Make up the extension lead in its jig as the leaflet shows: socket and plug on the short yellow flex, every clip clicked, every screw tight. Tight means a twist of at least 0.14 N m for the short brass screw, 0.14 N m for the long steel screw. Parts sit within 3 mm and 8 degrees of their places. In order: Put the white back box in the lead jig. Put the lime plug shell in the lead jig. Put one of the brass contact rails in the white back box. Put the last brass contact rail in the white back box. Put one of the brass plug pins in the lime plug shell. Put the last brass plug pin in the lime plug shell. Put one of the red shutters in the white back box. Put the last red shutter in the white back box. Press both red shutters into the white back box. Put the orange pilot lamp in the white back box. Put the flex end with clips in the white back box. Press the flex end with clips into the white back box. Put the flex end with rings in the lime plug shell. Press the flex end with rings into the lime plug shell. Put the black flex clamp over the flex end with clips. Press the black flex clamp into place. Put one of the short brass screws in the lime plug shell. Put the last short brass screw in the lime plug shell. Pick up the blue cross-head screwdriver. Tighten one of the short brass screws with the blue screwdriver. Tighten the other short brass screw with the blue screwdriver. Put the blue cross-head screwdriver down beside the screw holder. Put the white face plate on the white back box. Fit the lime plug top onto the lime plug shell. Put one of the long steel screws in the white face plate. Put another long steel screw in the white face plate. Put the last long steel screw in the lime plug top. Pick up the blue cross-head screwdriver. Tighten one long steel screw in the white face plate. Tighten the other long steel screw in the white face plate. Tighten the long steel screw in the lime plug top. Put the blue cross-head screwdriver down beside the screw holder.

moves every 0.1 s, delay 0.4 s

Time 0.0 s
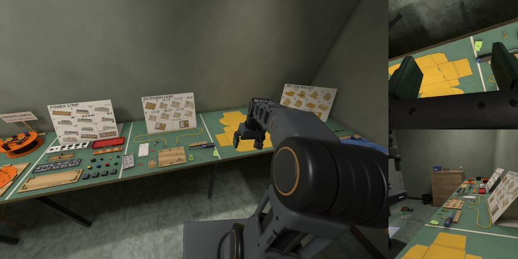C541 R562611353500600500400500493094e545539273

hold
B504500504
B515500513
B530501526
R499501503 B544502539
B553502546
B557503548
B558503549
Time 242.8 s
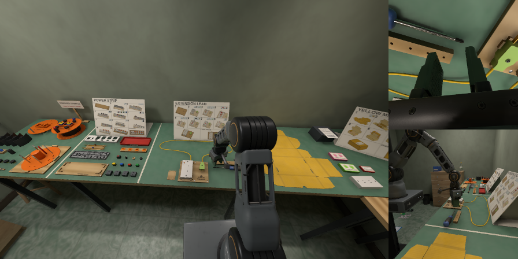C541 R544672370499600500421500439043e545558314

R542501496500471500500
R524501498500484499500
R508501499500494499500
hold
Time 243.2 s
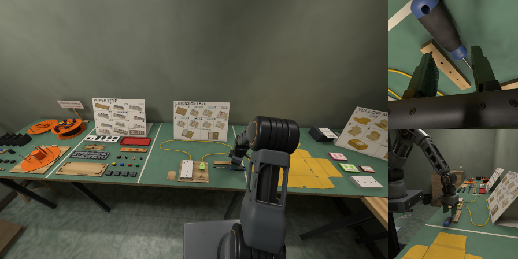C541 R568673368500600500467500406046e555559314

hold
R500511501
R500522501
R500527501
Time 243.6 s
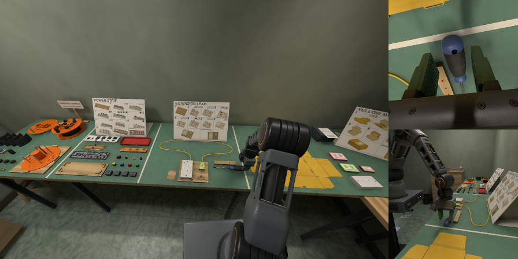C541 R579674367500600500494500400046e561560313

R500524500
R500515500
hold
hold
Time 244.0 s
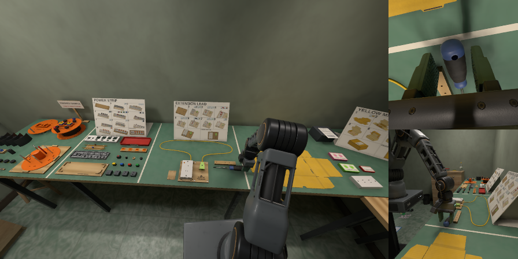C541 R579680367500600500494500400046e562564317

R500500500500500500474
R500500500
hold
hold
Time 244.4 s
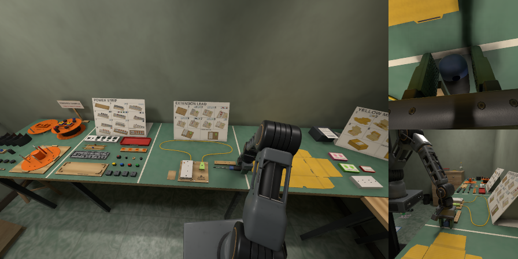C541 R579685367500600500494500400046e563567319

hold
hold
hold
hold
R498490500500500495500
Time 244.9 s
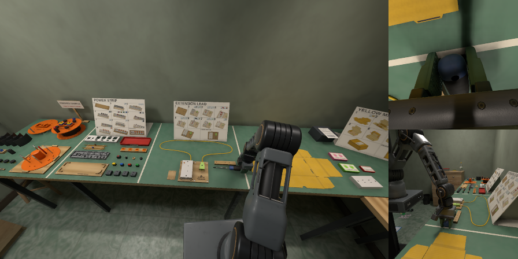C541 R579685367500600500494500400033e563567319

R494479501500500490500
R487470502499499483500
R483465502498499478500
R481466502498499478500
R482472502499500481500
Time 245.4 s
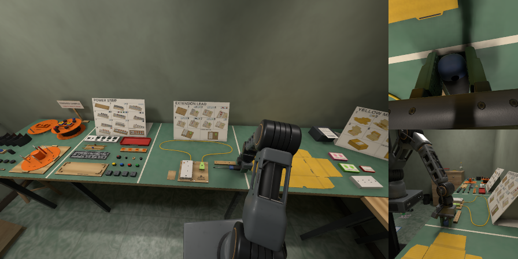C541 R578681367507600500494501400033e559564317

R487485502500500488500
R491496501500500494500
R496501500
hold
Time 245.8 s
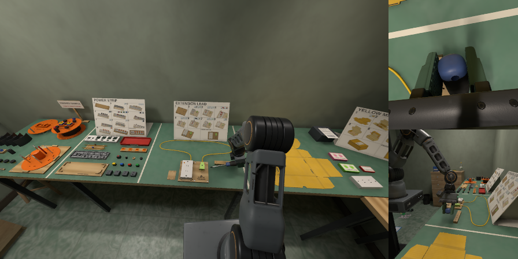C541 R570667368537593499496500400033e547557313

hold
R498501500500500500508
R496502500
R495499500500500501500
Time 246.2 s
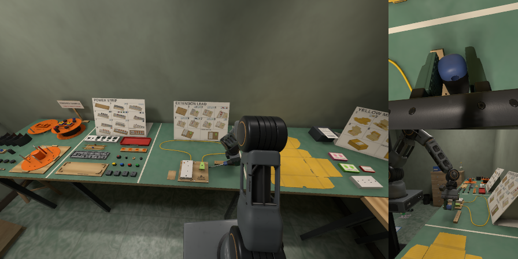C541 R568666368542591499496500400033e545557313

R495496500500500502500
R492494501500500504500
R491493501500500504508
R490492501500500505500
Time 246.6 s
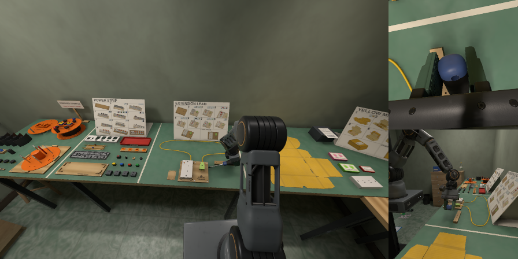C541 R567667368541591499496500400033e544557313

R488491500500500505500
R487490500500500506500
R485489500500499506500
R483489501500500507500
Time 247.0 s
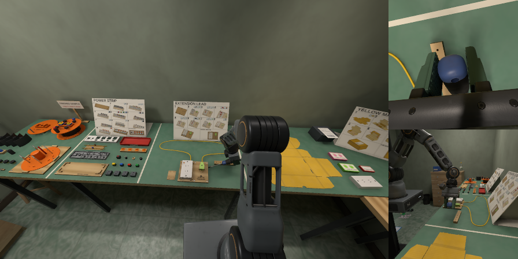C541 R564663368537593499496500400034e544555310

R482489501500500508500
R480488501501500508500
R479488501501500509508
R478489501500500509500
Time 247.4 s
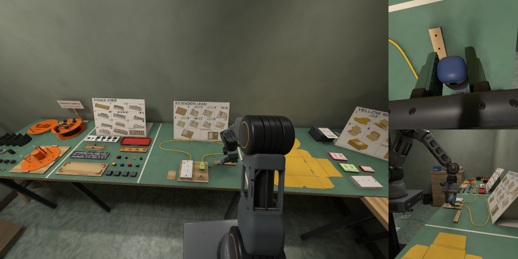C541 R560659368530595499496500400032e544553308

R477491502500500509500
R476492501500500509500
R475494501500500509500
R476496501500500509500
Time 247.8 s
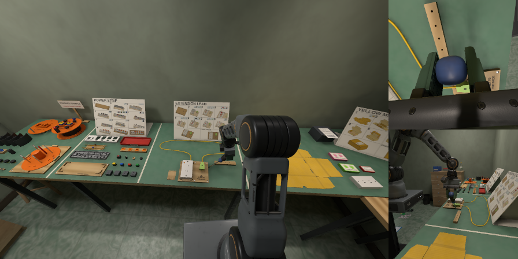C541 R551653369517599500496500400032e542550303

R477498501500500508500
R479500501500500505500
R481502500
R484503500
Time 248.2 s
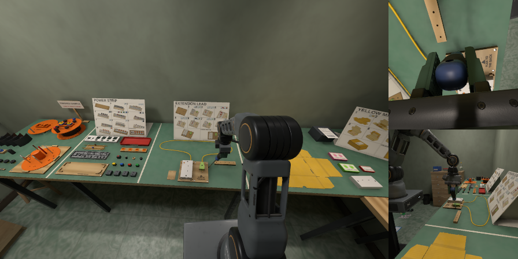C541 R541648369505600500496500400032e541548301

R488504500
R493505500
R496506500
hold
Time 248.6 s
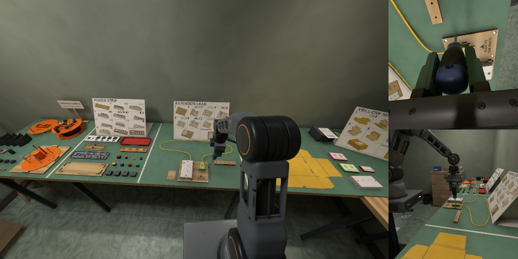C541 R533647370501600501496501400032e539548300

hold
hold
R500503499500500500490
R500499499
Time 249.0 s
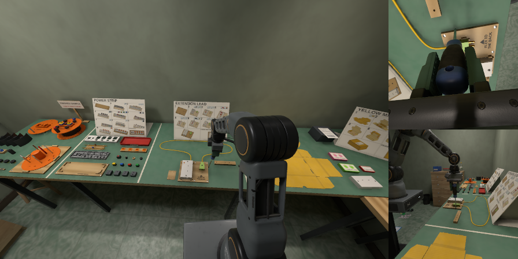C541 R531647370500600500496500400032e539548300

R500487499
R498475499499498500500
R487473497500485499500
R475480495500470497500
R464489490501458496500
R458496486502451496500
